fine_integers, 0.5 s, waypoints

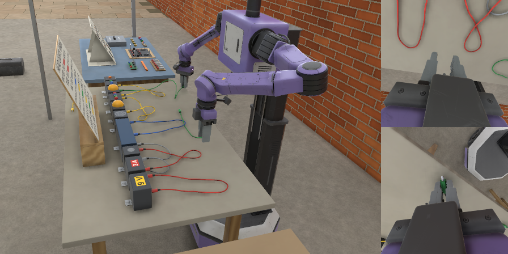R 224 -429 837, 0 0 -100, -74 67 0, 11. L 364 359 947, 0 0 -100, 3 -100 0, 30. Base. Camera 744 1380 1569, -27 -84 -47, -96 28 5
22359,-42856,83651,-12792,28640,0,1085,36402,35853,94731,31409,393,-15,2986,0,0,0

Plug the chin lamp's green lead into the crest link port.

30085,-38297,87968,-20150,24159,95,1,36362,35880,94742,31403,394,-11,2986,-5,0,0
